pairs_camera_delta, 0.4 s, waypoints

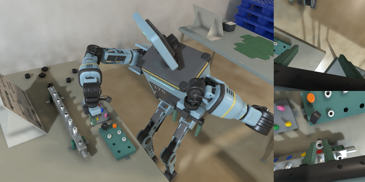R -227 159 1206, -7 79 60, 52 54 -66, 20. L 219 158 1044, -7 80 60, 73 45 -51, 110. Base. Camera 994, 8 -79 -60

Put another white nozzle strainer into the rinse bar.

R: position x=-99 y=-55 z=+25 rotation rx=+0.0 ry=+0.3 rz=+0.3 grip=-4 | L: position x=+0 y=+0 z=+0
